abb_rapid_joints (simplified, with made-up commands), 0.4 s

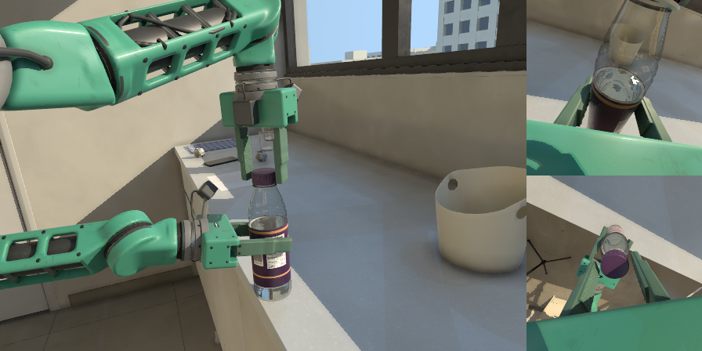R joints -15 50 37 17 133 130 -54, 639 -61 214, 0 0 -100, 38 -93 0, 54. L joints -27 6 15 69 142 14 32, 658 -69 107, 93 -34 -17, -34 -94 0, 58. Torso joints 371. Base. Camera 318 -510 380, 56 78 -28, 80 -60 -8
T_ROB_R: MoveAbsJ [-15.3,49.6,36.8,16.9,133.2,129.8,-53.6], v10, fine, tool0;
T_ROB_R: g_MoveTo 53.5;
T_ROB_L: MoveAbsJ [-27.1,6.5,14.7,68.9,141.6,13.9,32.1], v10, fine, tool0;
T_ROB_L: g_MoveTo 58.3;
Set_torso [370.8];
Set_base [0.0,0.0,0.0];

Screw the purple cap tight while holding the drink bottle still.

T_ROB_R: MoveAbsJ [-15.3,49.9,38.3,14.5,133.9,128.6,-67.6], v30, fine, tool0;
T_ROB_R: g_MoveTo 27.5;
T_ROB_L: MoveAbsJ [-27.1,6.4,14.9,68.8,141.8,14.1,31.7], v10, fine, tool0;
T_ROB_L: g_MoveTo 49.2;
Set_base [0.0,0.1,0.0];
